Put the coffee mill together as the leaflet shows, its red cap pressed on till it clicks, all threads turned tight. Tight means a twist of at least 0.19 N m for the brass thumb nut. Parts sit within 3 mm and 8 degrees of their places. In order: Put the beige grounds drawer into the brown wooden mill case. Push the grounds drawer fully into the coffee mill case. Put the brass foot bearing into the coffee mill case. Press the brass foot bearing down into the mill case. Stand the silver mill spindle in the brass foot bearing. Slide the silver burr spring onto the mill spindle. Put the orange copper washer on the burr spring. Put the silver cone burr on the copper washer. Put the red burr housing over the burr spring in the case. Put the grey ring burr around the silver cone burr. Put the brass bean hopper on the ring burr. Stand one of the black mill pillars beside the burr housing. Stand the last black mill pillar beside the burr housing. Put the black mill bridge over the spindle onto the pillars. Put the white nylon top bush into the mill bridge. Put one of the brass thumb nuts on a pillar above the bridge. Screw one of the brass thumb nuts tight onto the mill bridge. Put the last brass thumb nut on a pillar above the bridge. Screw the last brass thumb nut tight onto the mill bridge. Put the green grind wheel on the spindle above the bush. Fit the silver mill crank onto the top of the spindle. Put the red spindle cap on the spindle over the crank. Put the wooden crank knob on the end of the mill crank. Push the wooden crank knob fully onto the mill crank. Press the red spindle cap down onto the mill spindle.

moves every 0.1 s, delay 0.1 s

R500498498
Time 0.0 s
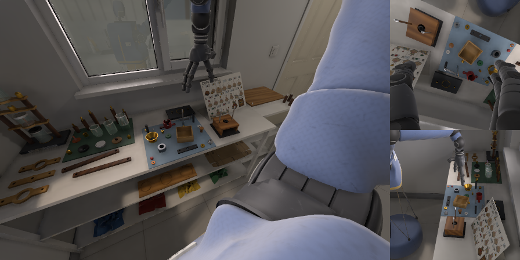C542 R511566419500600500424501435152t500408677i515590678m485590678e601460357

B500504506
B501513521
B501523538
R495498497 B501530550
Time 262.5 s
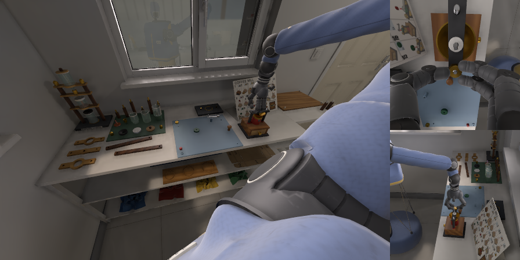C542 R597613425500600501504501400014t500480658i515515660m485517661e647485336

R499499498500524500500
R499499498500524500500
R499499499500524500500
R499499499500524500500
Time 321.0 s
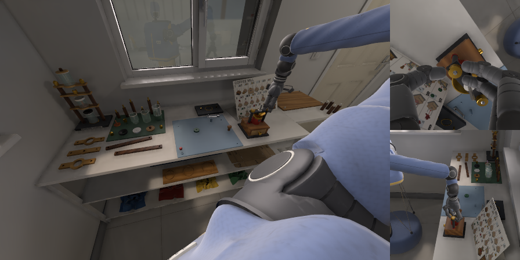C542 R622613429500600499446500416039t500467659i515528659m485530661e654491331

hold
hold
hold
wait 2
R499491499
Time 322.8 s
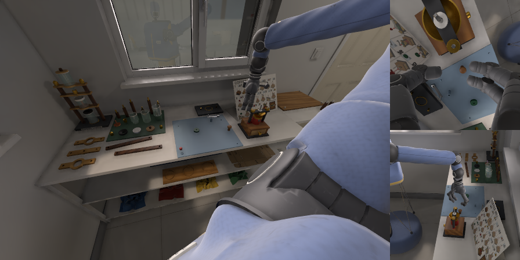C542 R580610428501600500468500405047t500464659i515534660m485534660e641488347

R450519496500490501500
R453517496501490501500
R456515496501491501500
R458514496500491501500
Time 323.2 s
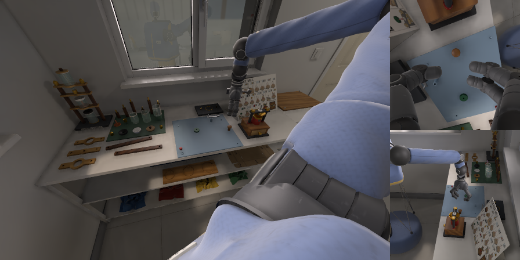C542 R559618426501600500483500401047t500464659i515534660m485534660e633493360

R458514497500491501500
R458514497500492502500
R458514497500492502500e465490521
R457515497501492501500e453479520
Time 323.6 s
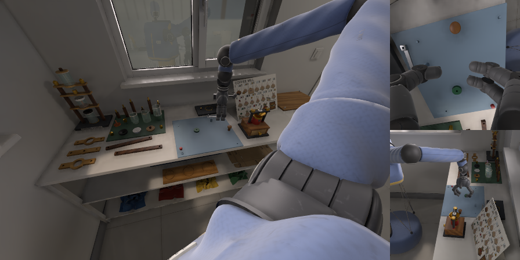C542 R541626426501600499496499400047t500464659i515534660m485534660e619491371

R454515496501492501500e453485521
R452516496500492501500e458497523
R453517498500492502500
R457520498501493502500
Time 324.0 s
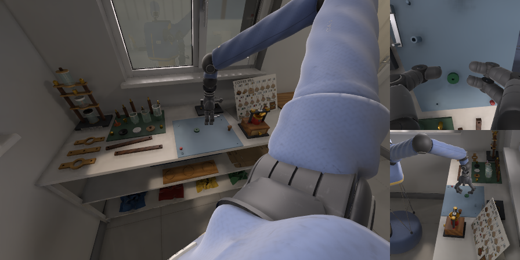C542 R523632425501600500506500400047t500464659i515534660m485534660e602486378

R465522497501494501500
R478520498500496501500e483518517
R491515499500497501500e498520512
R499508500e504513506
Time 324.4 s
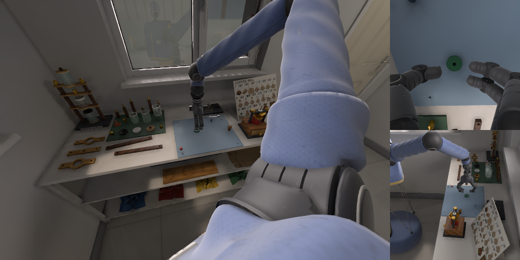C542 R508643424501600499516499401047t500464659i515534660m485534660e588492388

R500501499501500501500e502505502
hold
hold
R500506500
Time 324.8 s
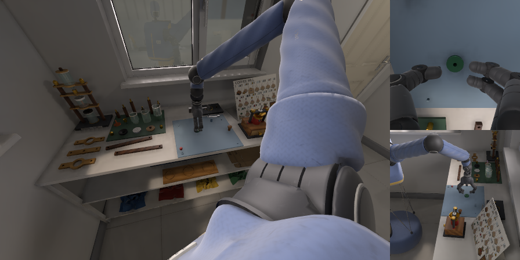C542 R508644424500600500517500401047t500464659i515534660m485534660e588492388

R501515500
R501519499
R500516499
R500511499
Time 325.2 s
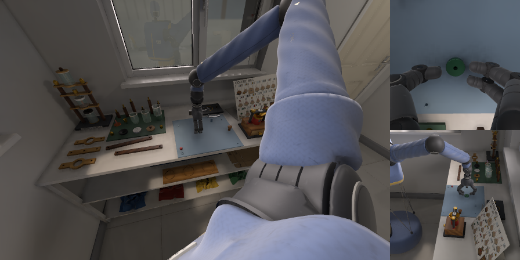C542 R508651424500600500516500401047t500464659i515534660m485534660e586496390

R500506498
R500502498
hold
hold
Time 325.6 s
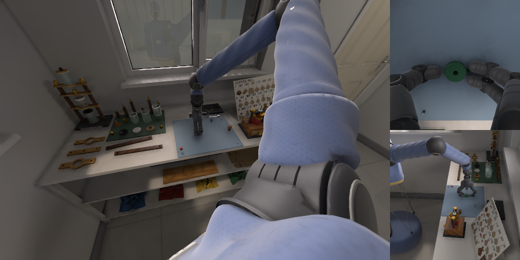C542 R508654424500600500516500401047t500464659i515534660m485534660e585497391

R500500499t500504500i500495500m500495500
hold
Rm500495500
Rt500506500i500495500m500495500
Rm500495500
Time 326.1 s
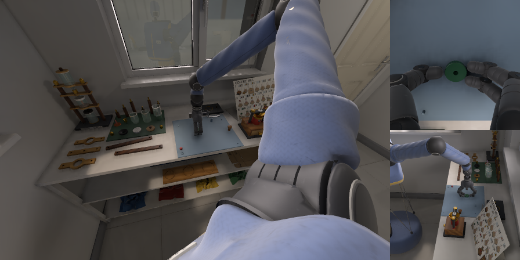C542 R508654425500600500516500401040t500467659i515530660m485529660e585497391

Ri500496500m500495500
Rt500503500i500496500m500495500
Rt500499500i500499500m500495500
R500500498m500501500
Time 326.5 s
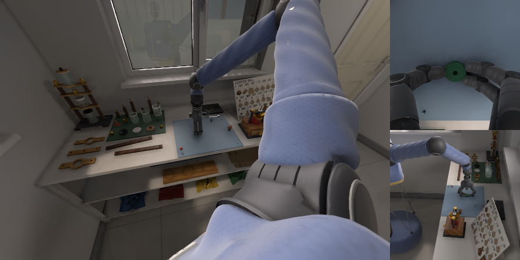C542 R508654425500600500516500401031t500471659i515526660m485524660e585497391

Rt500501499i500499500m500500499
Rt500504498i500498499m500499499
Ri500497499m500497499
Rt500504499
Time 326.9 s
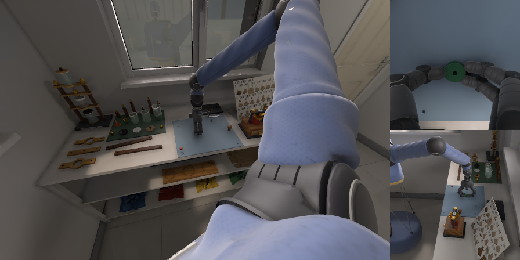C542 R508654424500600500516500401030t500472657i515525659m485523659e585497391

Rt500504499i500496499m500496499
hold
R500498499
R500494499t500504499
R501487499
R507474499
R515464499
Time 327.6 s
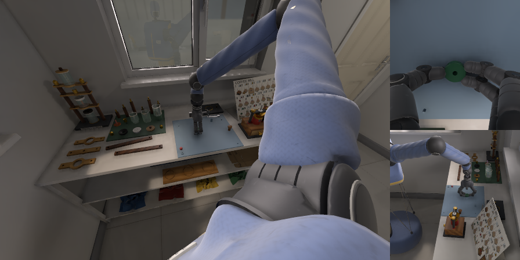C542 R508651424500600500516500401029t500472658i515525659m485523659e588495389

R529463499
R540469500
R545475500
R545478501
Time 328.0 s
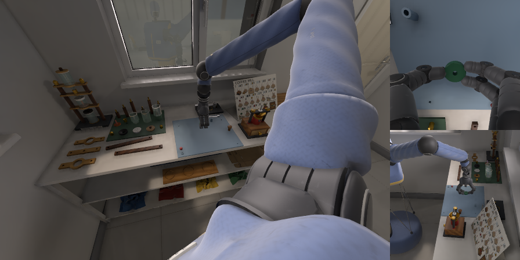C542 R519638425499600500516501401029t500472658i515525659m485523659e601491382

R543479501e542510480
R541479500e540513480
R539480500e526496479
R540480500e514479476
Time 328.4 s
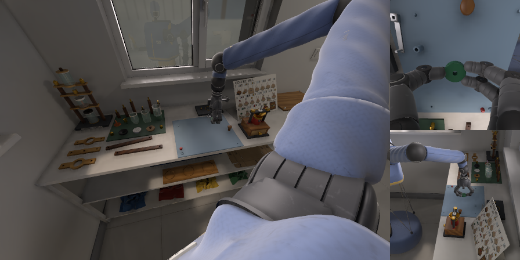C542 R540629425499600500516500401029t500472658i515525659m485523659e623493368

R541478501e515479474
R543478500e520489474
R546477501e520490473
R548477501e517488472
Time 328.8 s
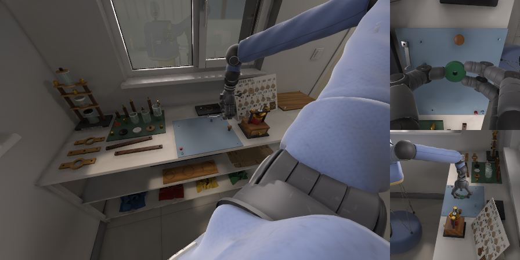C542 R558620426499600500516500401029t500472658i515525659m485523659e632486355

R548476500
R550474500499500499500
R550474501
R551475501
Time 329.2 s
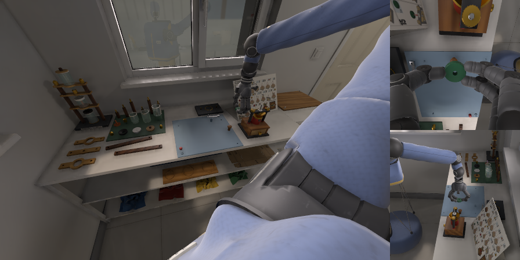C542 R579610426499600499516500401029t500472658i515525659m485523659e638479342

R551475501
R549477500
R546481500
R536492500
